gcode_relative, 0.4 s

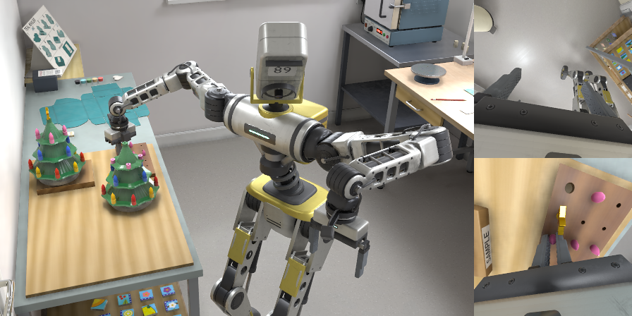R 136 -659 843, 0 0 -100, -100 3 0, 12. L 359 435 1105, 0 0 -100, 0 -100 0, 110. Base. Camera 1221 917 1942, -64 -58 -51, -67 74 0

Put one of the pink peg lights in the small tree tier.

T1 G91 G1 X0.7 Y0.7 Z13.9 A0.0 B0.0 C0.0 S0.4
